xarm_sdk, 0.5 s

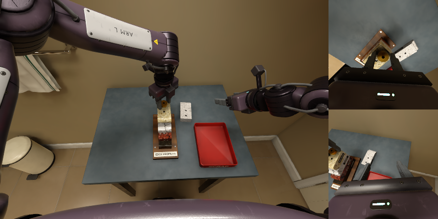R 497 -266 205, 67 23 -70, 32 -95 0, 78. L 523 -18 152, 0 0 -100, 64 -77 0, 42. Base. Head -2 53. Camera 129 -6 634, 60 -2 -80, -4 -100 0
right.set_servo_cartesian([496.5, -265.6, 204.6, -179.8, -45.2, 18.6])
right.set_gripper_position(603)
left.set_servo_cartesian([522.8, -17.5, 152.1, -180.0, -0.2, 40.1])
left.set_gripper_position(324)
base.move(0.0, 0.0, 0.0)
head.move(-2.0, 53.0)

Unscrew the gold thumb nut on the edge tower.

right.set_servo_cartesian([496.9, -265.3, 204.4, -179.8, -45.2, 18.6])
left.set_servo_cartesian([523.4, -16.6, 152.3, -179.9, -0.2, 40.1])
left.set_gripper_position(29)
base.move(0.0, 0.1, 0.0)
